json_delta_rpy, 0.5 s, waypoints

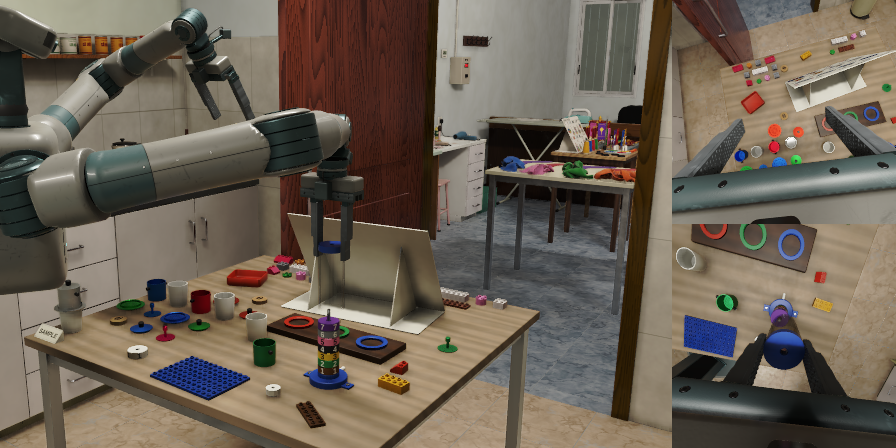R 659 -118 306, 0 0 -100, 59 -81 0, 56. L 590 397 561, 45 21 -87, 42 -91 0, 128. Base. Camera 81 -1469 710, 39 89 -23, 92 -40 1

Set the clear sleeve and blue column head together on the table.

{"right": {"position": {"x": -5.1, "y": -108.0, "z": -106.3}, "rotation": {"roll": 0.2, "pitch": 0.1, "yaw": -8.5}, "grip": 0.37}, "left": {"position": {"x": 0.0, "y": -1.9, "z": 0.6}}, "base": {"forward": -0.1, "left": -0.2, "turn_left": 0.0}}
